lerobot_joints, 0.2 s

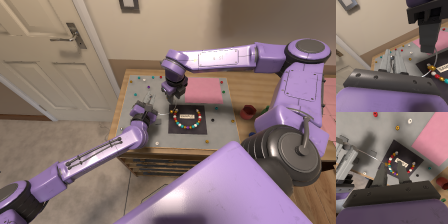R joints 99 70 72 122 53 95 17, 439 -279 960, 8 -6 -100, 12 -99 7, 30. L joints 58 12 84 97 -43 53 45, 494 -192 973, 72 -68 -14, -63 -56 -54, 13. Torso joints 803. Base. Head -32 58. Camera 108 -37 1504, 44 -28 -85, -54 -84 0
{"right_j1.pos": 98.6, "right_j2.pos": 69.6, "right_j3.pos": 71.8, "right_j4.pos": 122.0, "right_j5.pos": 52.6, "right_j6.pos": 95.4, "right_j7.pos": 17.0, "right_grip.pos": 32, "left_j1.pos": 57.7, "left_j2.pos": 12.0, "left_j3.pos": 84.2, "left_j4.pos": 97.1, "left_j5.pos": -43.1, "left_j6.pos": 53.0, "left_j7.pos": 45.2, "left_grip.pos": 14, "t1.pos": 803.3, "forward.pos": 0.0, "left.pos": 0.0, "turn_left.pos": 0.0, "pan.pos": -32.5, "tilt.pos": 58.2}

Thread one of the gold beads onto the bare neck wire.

{"right_j1.pos": 98.8, "right_j2.pos": 69.5, "right_j3.pos": 71.8, "right_j4.pos": 121.8, "right_j5.pos": 52.8, "right_j6.pos": 95.5, "right_j7.pos": 16.9, "right_grip.pos": 32, "left_j1.pos": 57.7, "left_j2.pos": 12.0, "left_j3.pos": 84.2, "left_j4.pos": 97.1, "left_j5.pos": -43.2, "left_j6.pos": 53.0, "left_j7.pos": 45.3, "left_grip.pos": 0, "t1.pos": 803.3, "forward.pos": 0.0, "left.pos": 0.0, "turn_left.pos": 0.0, "pan.pos": -32.5, "tilt.pos": 58.2}
